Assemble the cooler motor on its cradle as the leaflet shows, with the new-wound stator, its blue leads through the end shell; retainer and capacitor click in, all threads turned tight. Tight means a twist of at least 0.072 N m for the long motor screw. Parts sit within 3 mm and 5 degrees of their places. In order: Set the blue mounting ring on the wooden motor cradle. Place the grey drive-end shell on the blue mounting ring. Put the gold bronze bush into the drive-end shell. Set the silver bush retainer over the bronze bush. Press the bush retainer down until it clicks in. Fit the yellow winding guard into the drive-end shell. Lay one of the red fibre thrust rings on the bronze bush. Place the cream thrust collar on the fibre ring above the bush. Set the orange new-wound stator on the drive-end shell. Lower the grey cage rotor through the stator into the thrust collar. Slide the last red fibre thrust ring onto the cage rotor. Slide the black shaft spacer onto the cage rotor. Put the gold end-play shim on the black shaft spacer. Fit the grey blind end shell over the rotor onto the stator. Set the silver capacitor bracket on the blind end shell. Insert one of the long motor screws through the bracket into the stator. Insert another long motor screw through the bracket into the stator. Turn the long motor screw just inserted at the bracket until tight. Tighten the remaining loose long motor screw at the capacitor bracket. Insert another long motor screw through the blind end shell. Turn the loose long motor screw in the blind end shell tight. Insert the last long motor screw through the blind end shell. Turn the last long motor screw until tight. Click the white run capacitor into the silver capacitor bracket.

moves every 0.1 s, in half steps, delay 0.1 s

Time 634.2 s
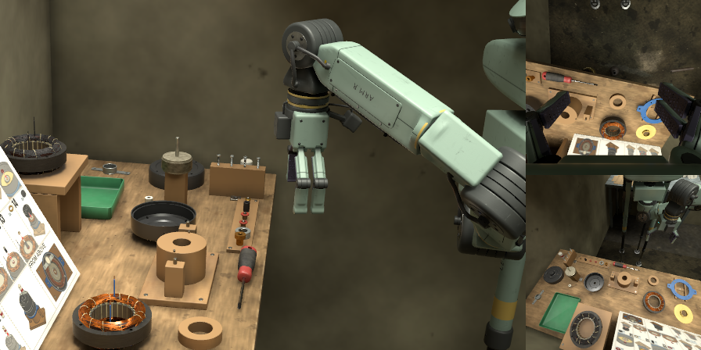C521 R522631567500600500515500401120e586603513

hold
R500494500
R500482500e500482500
R500470500e500468500
R500472500e501468499
R500486500
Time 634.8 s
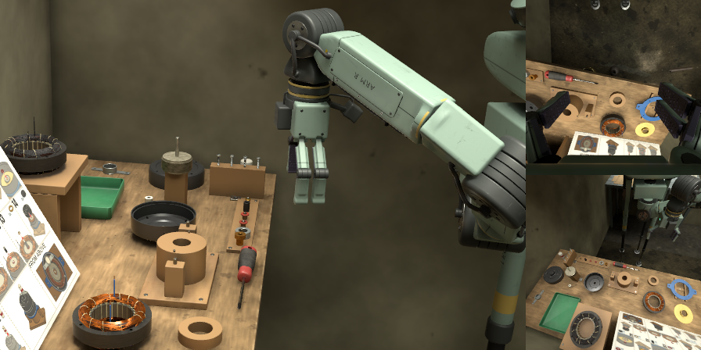C521 R522626567500600500515500401120e585599513

R500496500
hold
hold
hold
hold
B501498501
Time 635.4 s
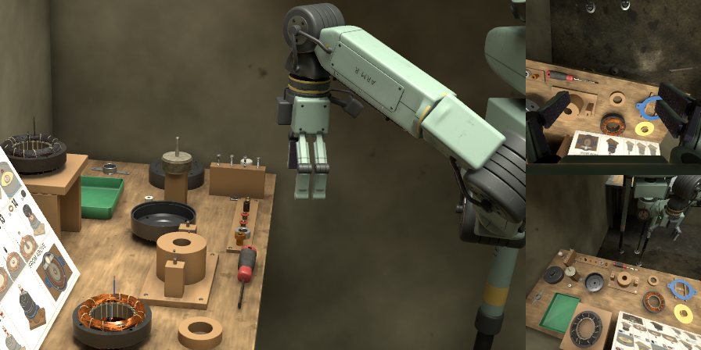C521 R522625567500600500515500401120e586597513

B503494502
B506488504
B510482507
B513476509
B515472511
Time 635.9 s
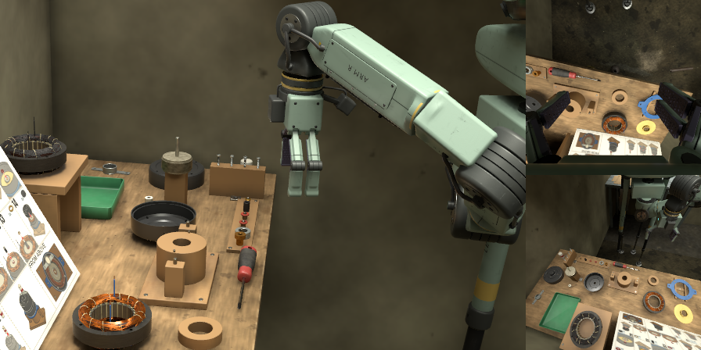C521 R518625570500600500517500401120e584597516

B517468512
B518465513
B521461514
B522459515
B522458516
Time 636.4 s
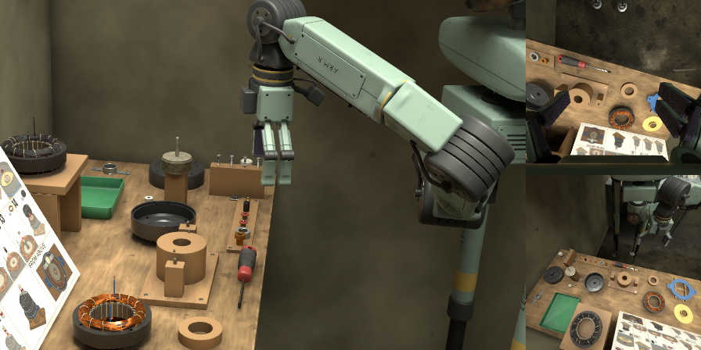C521 R506625581500600500522500402120e575597529

B522459516
B522460515
B521461514
B520462514
B518465513
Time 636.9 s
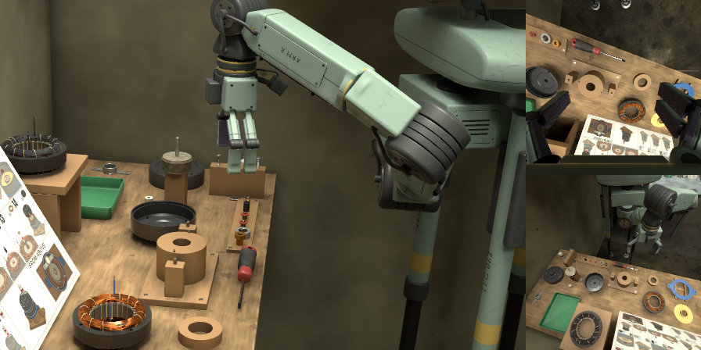C521 R492625591500600500527500404120e564597544

B516469512
B514474510
B512478508
B508484506
B505489504
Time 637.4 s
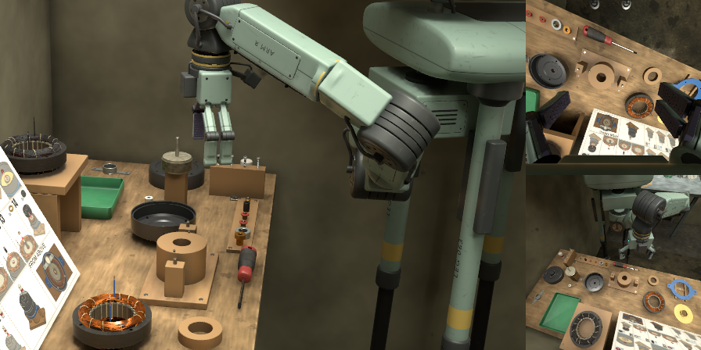C521 R482625598500600500531500405120e555597554

hold
hold
hold
hold
hold
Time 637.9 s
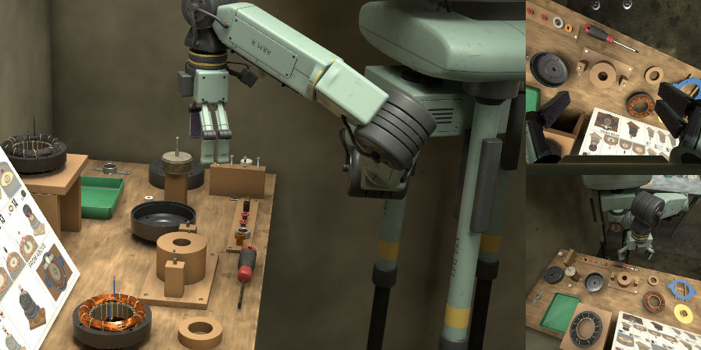C521 R482625599500600500531500405120e554597556

hold
hold
R503502476500468500500e515502498
R506504452500434500500e528508493
R509506440500416500500e534508493
R509508437500410500500e534510493
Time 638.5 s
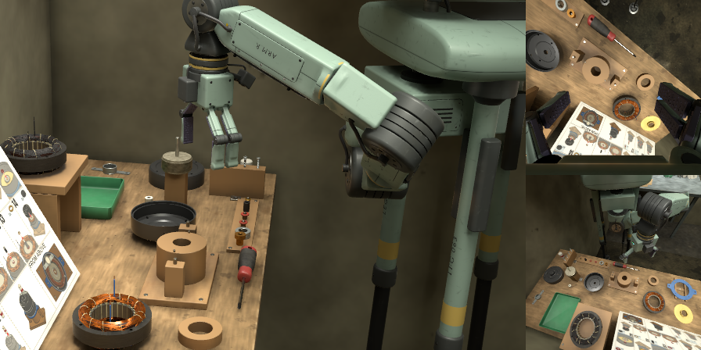C521 R482626593500600500559500419120e557598555

R507506436500408500500e529514492
R508506435500410500500e525514493
R510506433499408499500e525514493
R508506435499408499500e525510496
R509506437499410501500e521508498
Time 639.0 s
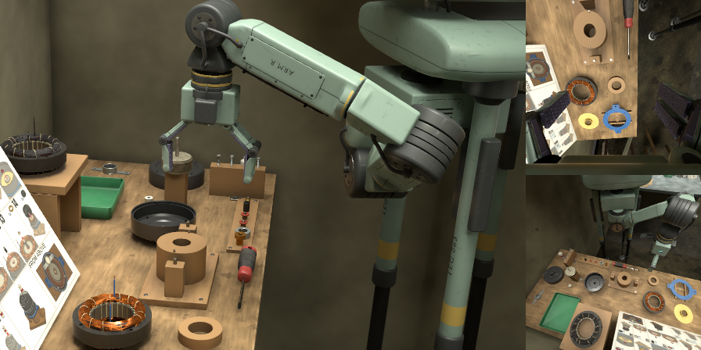C521 R485627575500600500600500493120e564601553

R509506437499410501500e520510496
R508506435500410500500e518508498
R507508436500410500500e514504499
R509508437499410499500e514504499
R508506435499408499500e511504500
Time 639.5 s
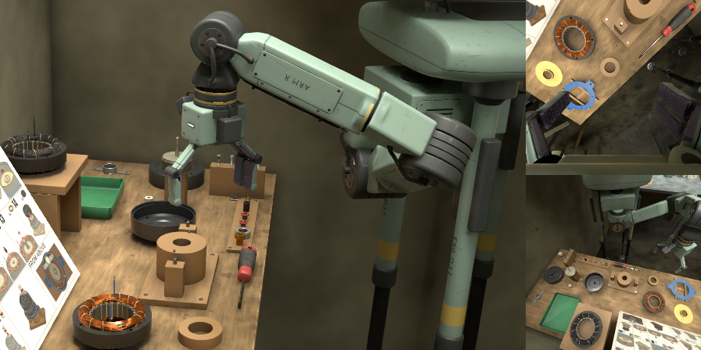C521 R487629557500600501571500571120e570604553

R508506435497410500500e508504500
R510506436499408501500e510500501
R509506437500410500500e506502500
R509506437500410500500e501504499
R507508436499410499500e499504499
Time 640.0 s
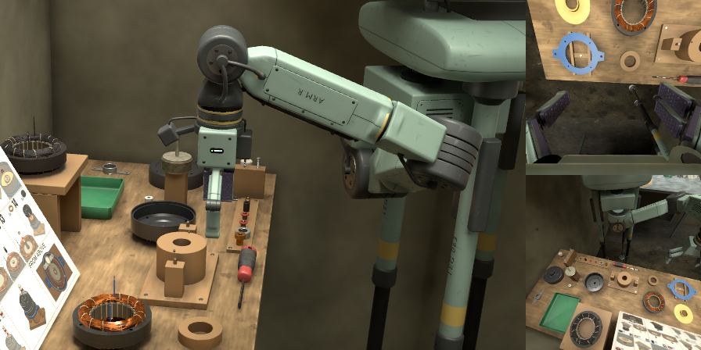C521 R490631540500600501492499600120e572604553

R508506435497410500500e499496501
R509506437497410500500e496500499
R510506436499408501500e491498498
R508508435500408500500e492496500
R507506436499410499500e483500498
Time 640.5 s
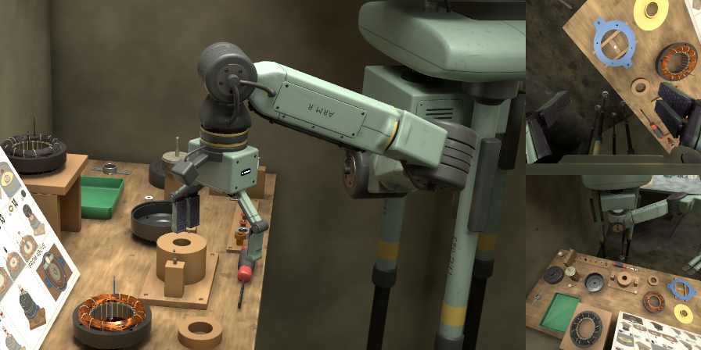C521 R492633522500600501419500559120e571605552

R506504446499422499500e486504498
R506506452499432501500
R504502471499460501500
hold
R499500501499500499500
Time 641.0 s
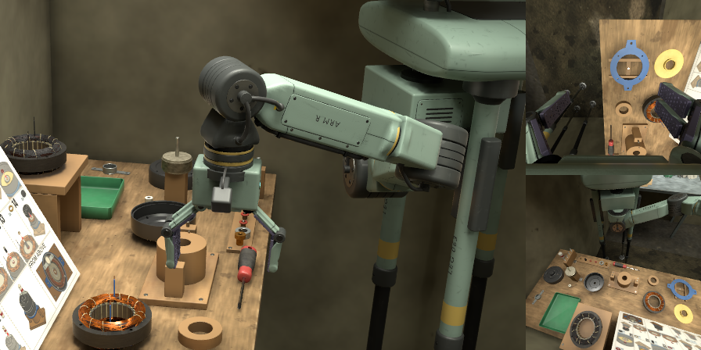C521 R494634511500600501400500505120e567605552

hold
hold
hold
R497514503500500500460
R496534507500502500460
R497564506500502500460
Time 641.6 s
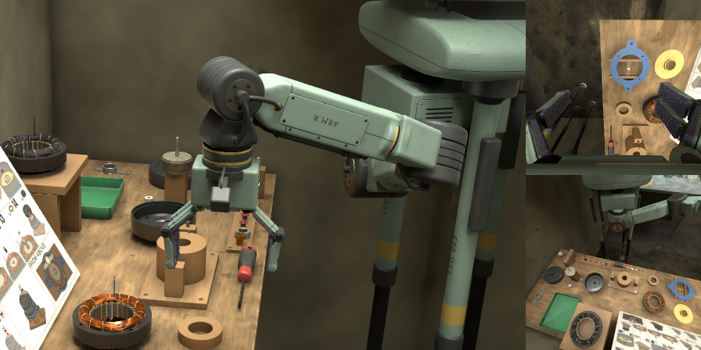C521 R493635511500600500400500506119e567605552

R499588501500500500460
R501604499500500500460
R500608500501500501460
R500606500500500503460
R500598500499500501463
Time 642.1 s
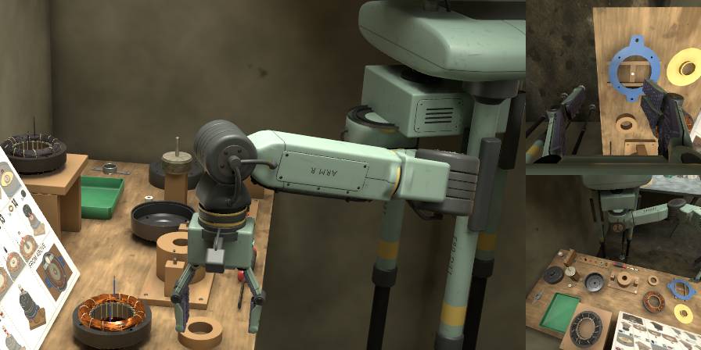C521 R493658512501600500400501506080e573616548

R500582500
R500560500
R500528500
R500508500
hold
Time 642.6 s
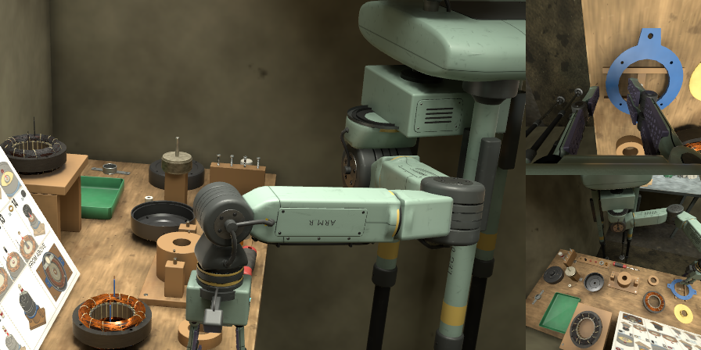C521 R493677512500600500400500506044e576624547

hold
R500514500
R500528500
R500532500
R500524500
R501514499
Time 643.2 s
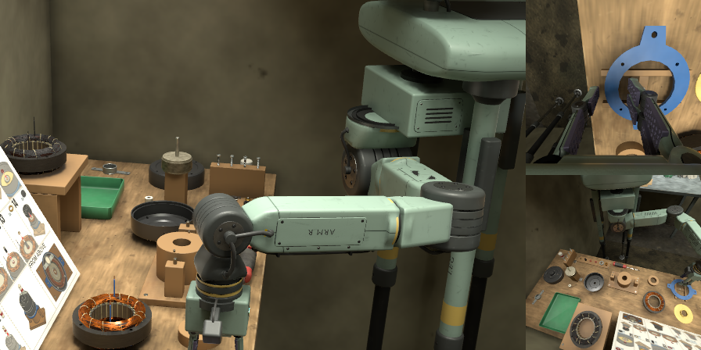C521 R493682512500600500400500506044e576627546

hold
R500500500
hold
R500500500500500500460
R500500500500500500460
R500500500500500500460
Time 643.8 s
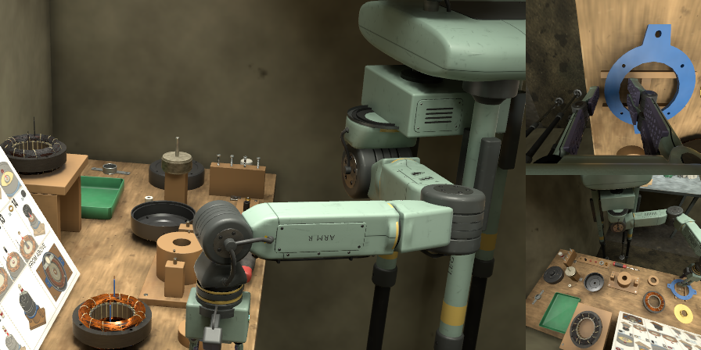C521 R493684512500600500400500506042e577628546

R500500500500500500464
hold
hold
hold
hold
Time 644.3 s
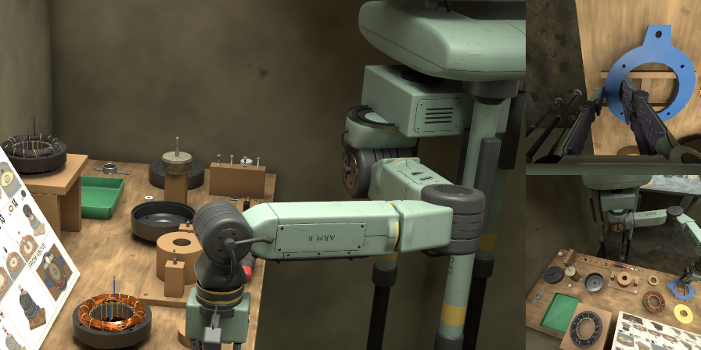C521 R493684511500600500400500506027e577628546

R500474503
R499446507
R496422529
R497416551
R496422572
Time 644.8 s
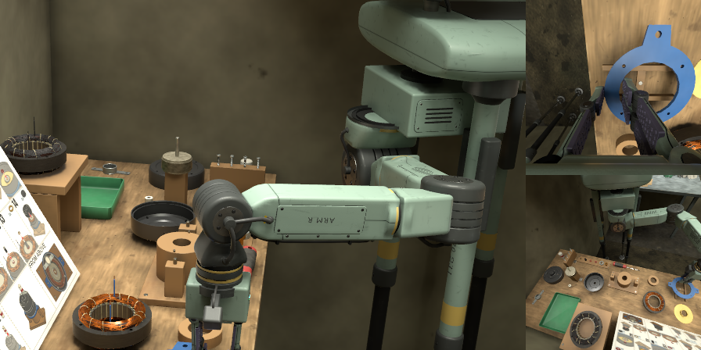C521 R493674514500600500400500506027e576623547

R495438585
R494462598e512484508
R493482605e512492505
R493494608e506488505
R493496611
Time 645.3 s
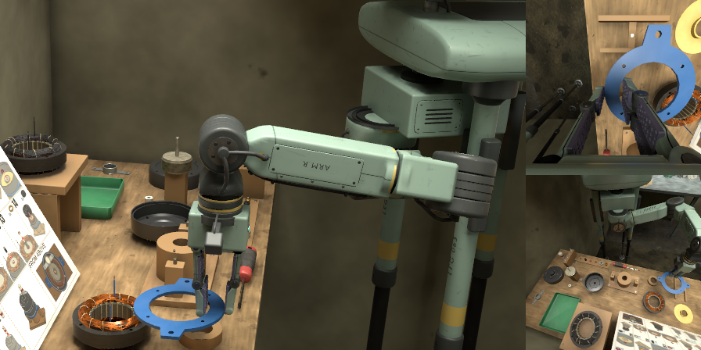C521 R491661538500600499400500506027e579615550

R492496612
R492496609
R492496612
R492496609
R492496609e467488500
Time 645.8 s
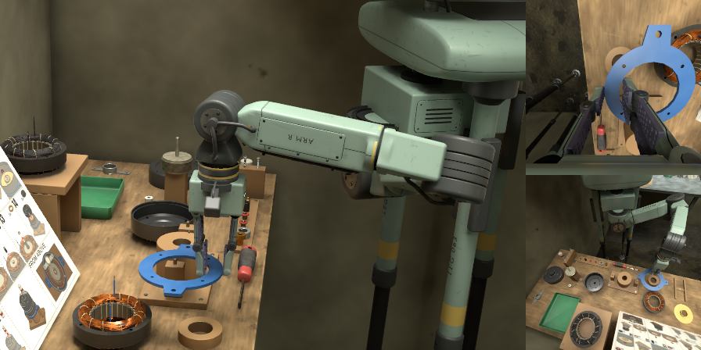C521 R489660567501600499400501506027e577609552

R492496609e453512489
R492496609e444510490
R493496605e443492500
R495496585e449496499
R496498561e454516493
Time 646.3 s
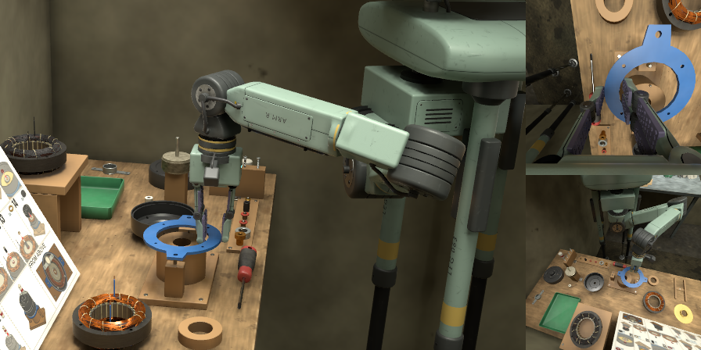C521 R487660596501600499400501506027e564607551

R497498530e474518493
R499498510
hold
hold
hold
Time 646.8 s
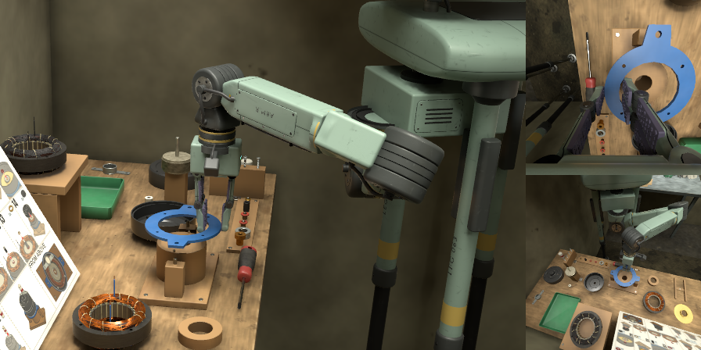C521 R487659605501600500400501506027e557609550

R499508499500500503500
R497518500
R497522500
R499520499
R500516500
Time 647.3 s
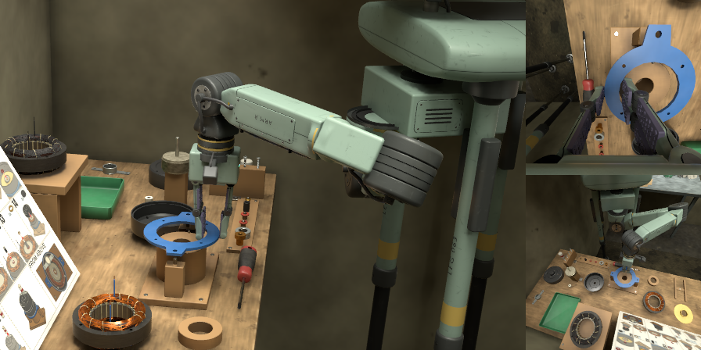C521 R486664605500600500400500506027e557610550

R500512500
R500510500
R500508500
R500504500
R500500500
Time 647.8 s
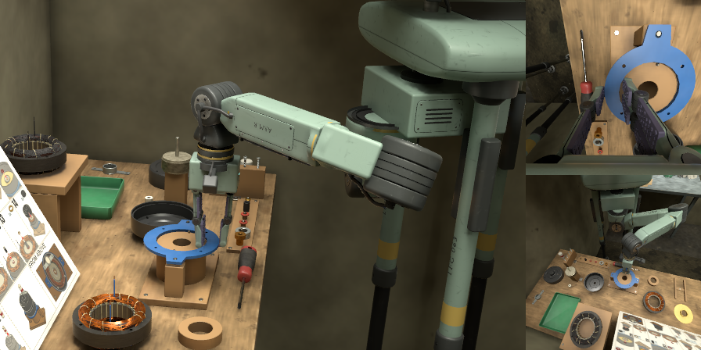C521 R486667605500600500400500506027e557612549

hold
hold
R500502500500500500510
hold
hold
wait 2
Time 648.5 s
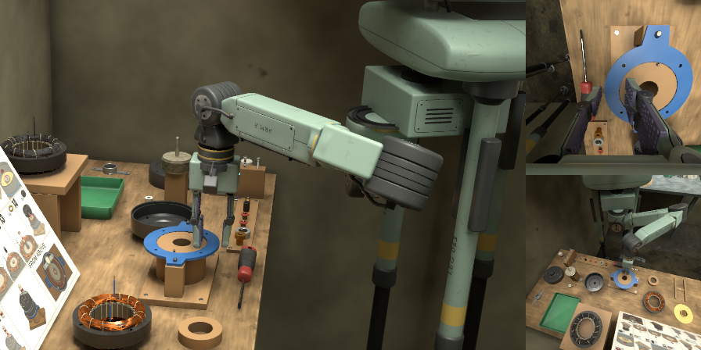C521 R486667605500600500400500506037e557612549

hold
hold
hold
R497484506500502500500
R494468516500506500500
R486468539500514500500
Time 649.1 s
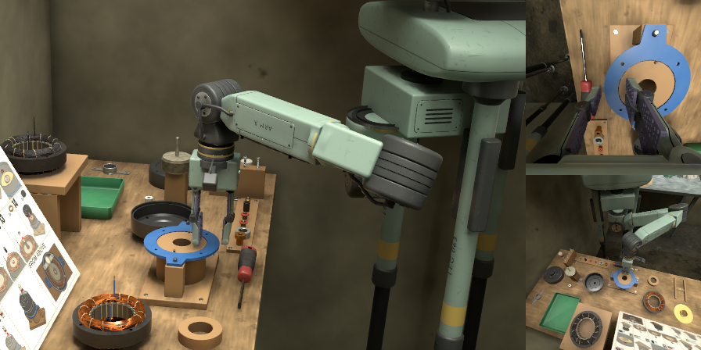C521 R486665605500600500400500507037e557611549

R480480563500524500500
R472492580500532500500e412490519
R470498589500534500500
R467500595500536500500e388508530
R469502593500534500500e385524533
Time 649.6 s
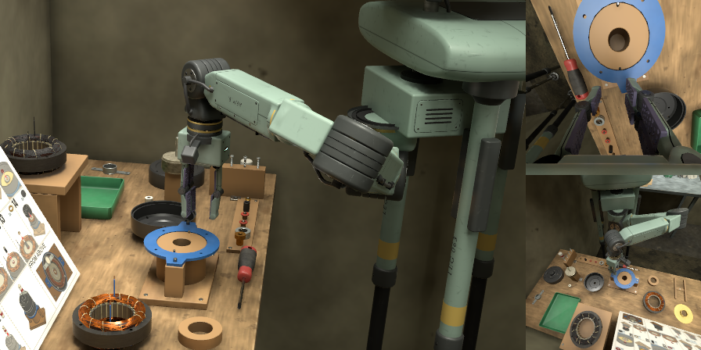C521 R479661625500600499405500532037e539607554

R470516586501532501500e398524537
R476530573501528501500e422514537
R484536550501520501500
R490536529501510501500
R496522510
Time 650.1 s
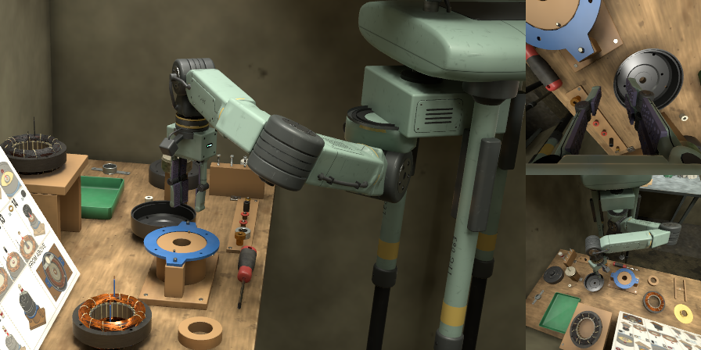C521 R473667644500600500416500555037e514611563

R499508501
R499500499500500500500
hold
hold
hold
R501516499500500500487
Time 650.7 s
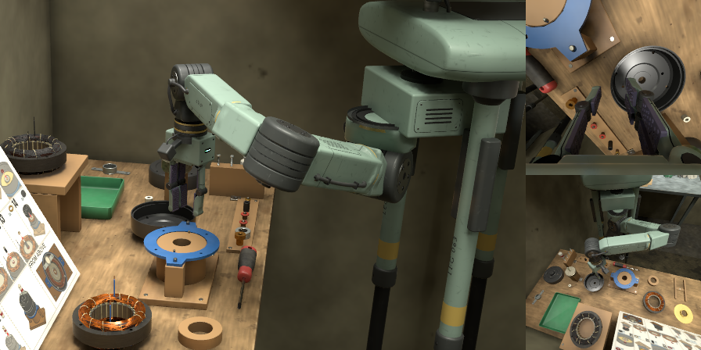C521 R472669644500600500417500555037e513612564

R500534500
R500544500
R500544500
R500538500
R500526500
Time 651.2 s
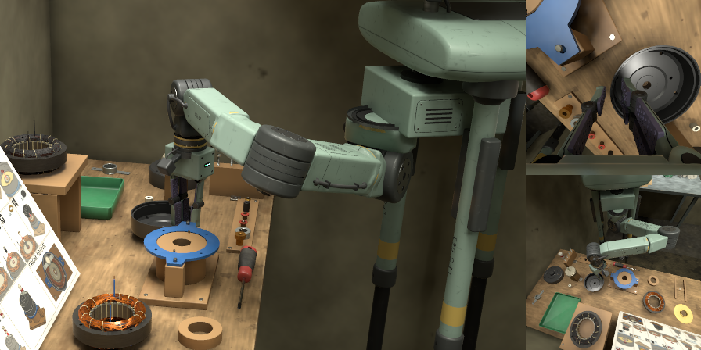C521 R472678644500600500417500555024e512616563

R500514500
hold
hold
hold
R500500500500500500476
hold
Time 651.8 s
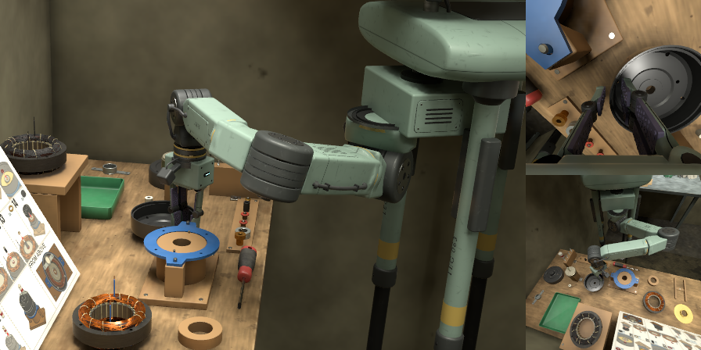C521 R472681644500600500417500555024e511617563

hold
hold
hold
hold
hold
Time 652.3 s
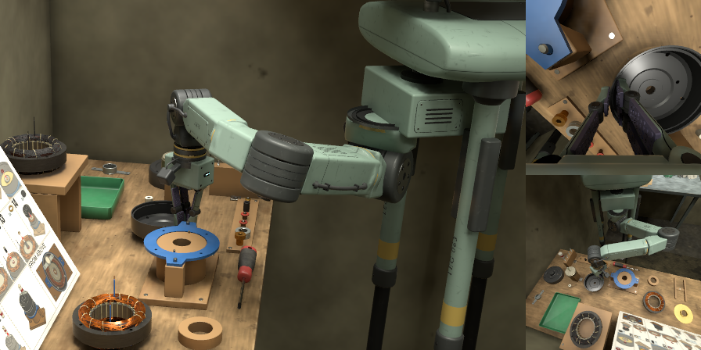C521 R472681644500600500417500555009e511617563

hold
hold
hold
R500480500
R500456500e506488500
R500426500501500501500
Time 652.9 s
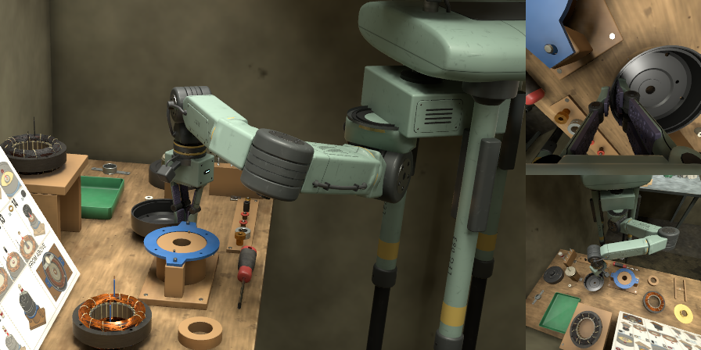C521 R472679644500600499417501555009e512616563

R500408497501502501500
R497408486500512500500
R494420471500526500500
R490450440500552500500e524526473
R485478413500576500500e541538459
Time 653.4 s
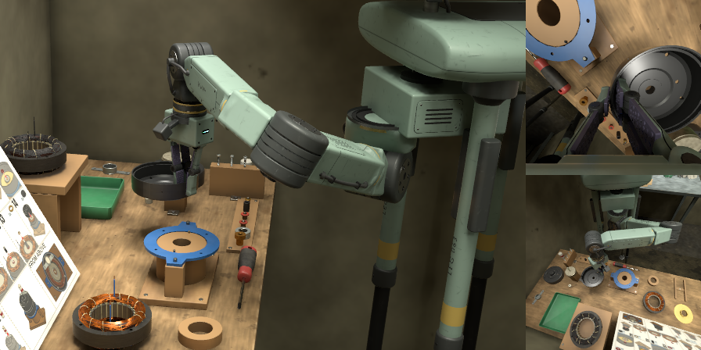C521 R472657640500600500426500567009e516610563

R483496400500586500500e559522459
R484498399499588501500e569502466
R483498395500592503500e571500470
R483500397500590503500e560504476
R484500396499592501500e557498482
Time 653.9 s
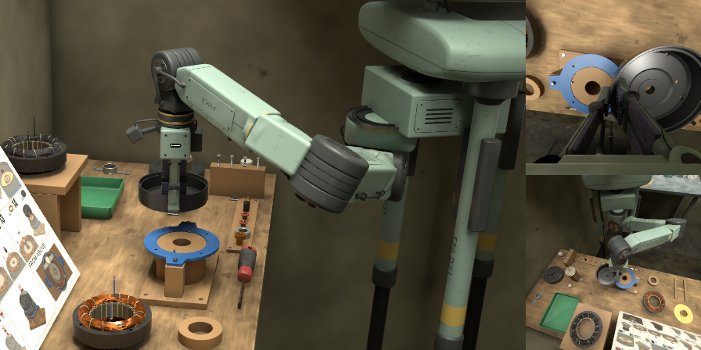C521 R467656612500600501499499600009e531615553

R485500404499586501500e549492488
R487502428500564500500e529508489
R491506457501540501500e514518491
R496506480500520500500
R500502494500506500500
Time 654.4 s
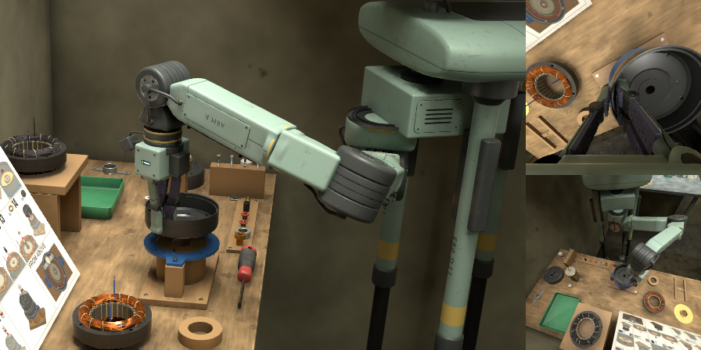C521 R464657593500600501555500583009e541617550

hold
hold
hold
R500506503
R500516503501500499500
R499520501503500497500
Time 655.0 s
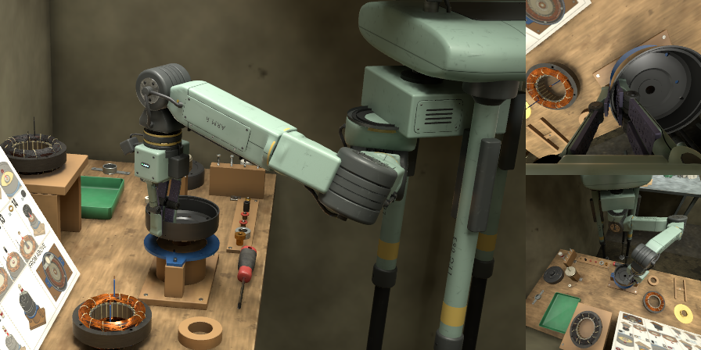C521 R464658593500600500556500583009e541618549

R500518500
R500514500
R500510500
hold
hold
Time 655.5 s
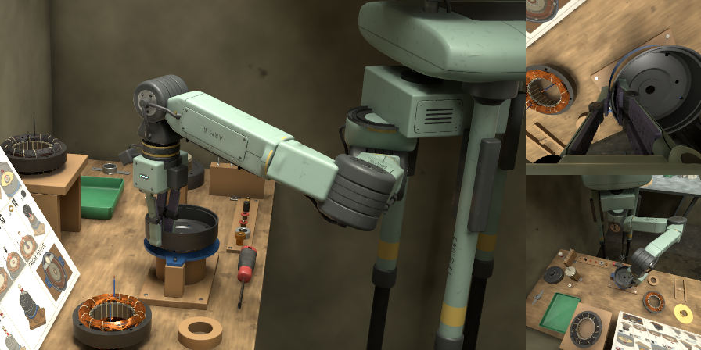C521 R464663593501600501556499583009e541620549

hold
R500504500
R500510500
R501510501
R501506501
R500504500
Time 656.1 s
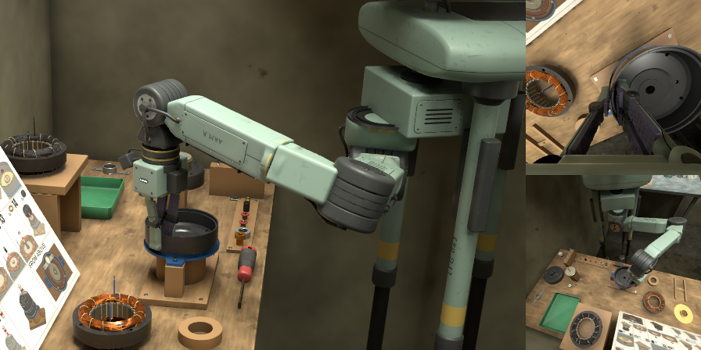C521 R464665593501600501556499583009e541621549

hold
hold
R500500500500500500510
R500500500500500500509
hold
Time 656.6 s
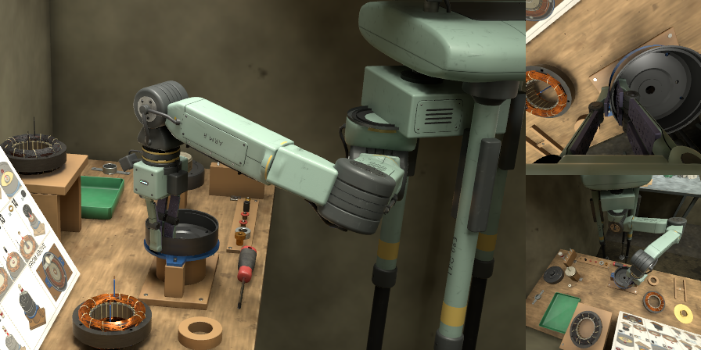C521 R464665593501600501556498583010e541622548

hold
hold
hold
R501476501500500500514
R504450504500502500500e506462508
R515446522499514501500e513446512
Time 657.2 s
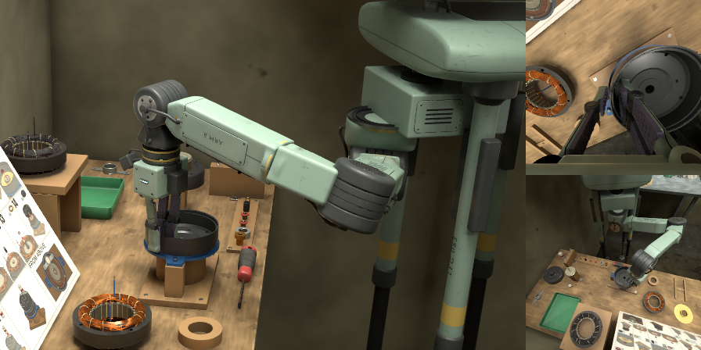C521 R464663593501600501556498583018e541621549

R530456541499526501500e512456511
R545474563500538500500e506482505
R554490577500546500500
R559500584500550500500
R560502585501552499500
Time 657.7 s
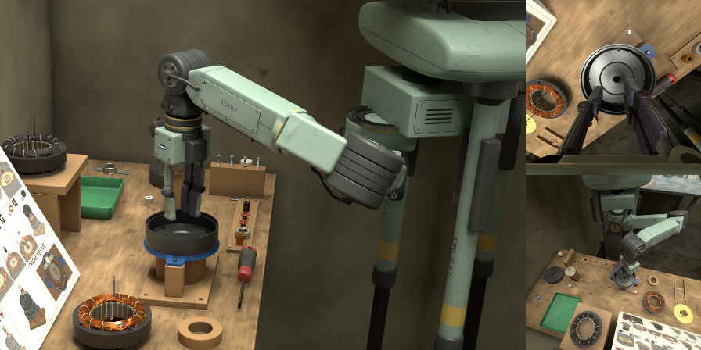C521 R473654606500600500576500565032e543612551

R560506585501552499500
R559512587501552499500
R556530581501548499500
R550548573501544499500
R544566565500540500500
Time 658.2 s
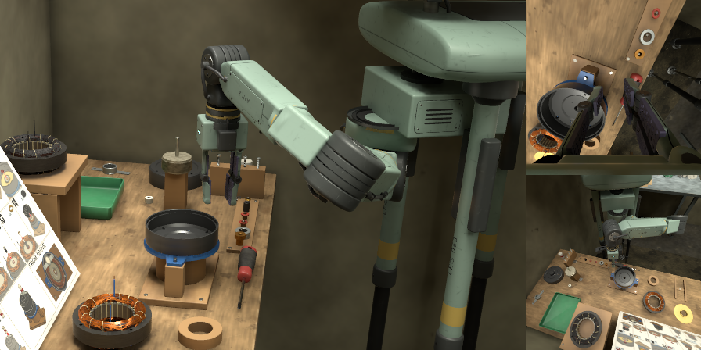C521 R489657629500600500597500523032e535614552

R539572558500534500500
R530560544501526499500
R520540529501518499500
R512522514
hold
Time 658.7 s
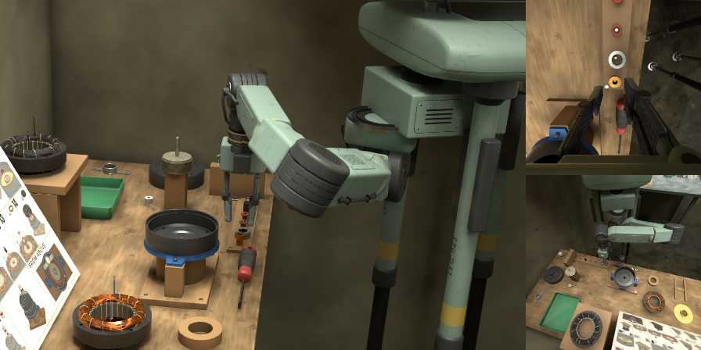C521 R498673642500600499600500495032e523618556

hold
hold
R497516500
R496530502
R497524500501502499500
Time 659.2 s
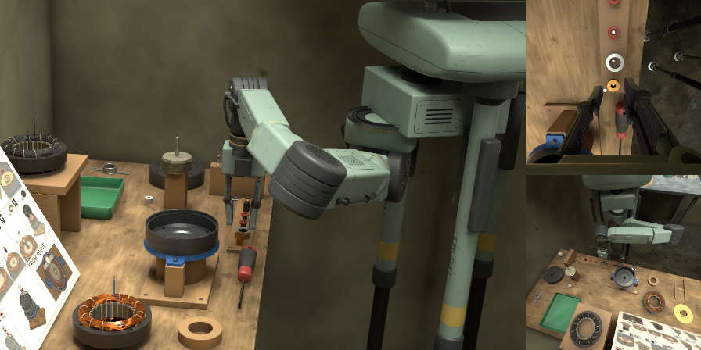C521 R499675642500600500600500494032e523619556

R500510500
hold
hold
hold
R496500502 B499501500
R493500505 B498503501
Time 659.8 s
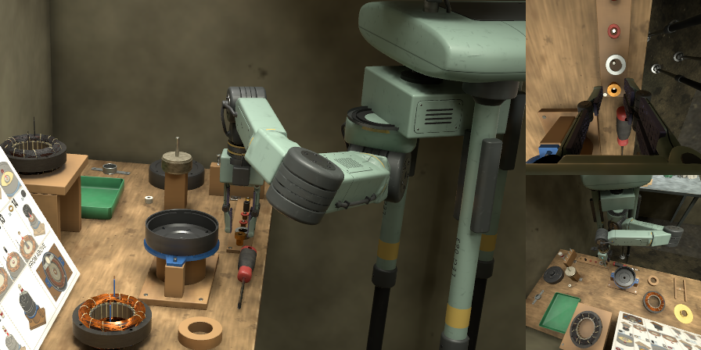C521 R498678643501600500600499493032e522621555

R491500510 B497505501
R486500515 B495508502
R481500518 B494510503
R480498519 B493511503
R480498522500502500500 B492511503
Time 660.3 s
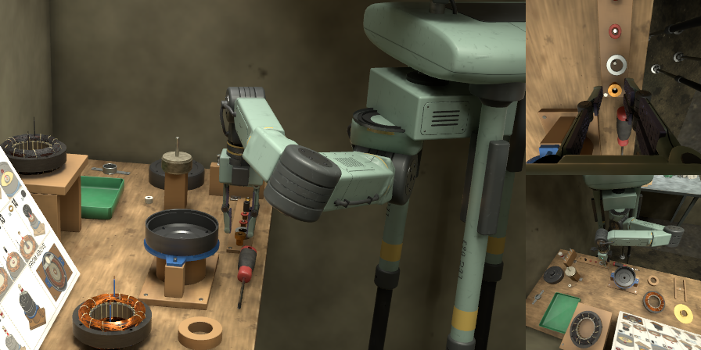C521 R498678643501600500600499494032e521620555

R480500522 B492511503
R482500519 B493510503
R484500515 B495508502
R488500510500502503500 B496506501
hold
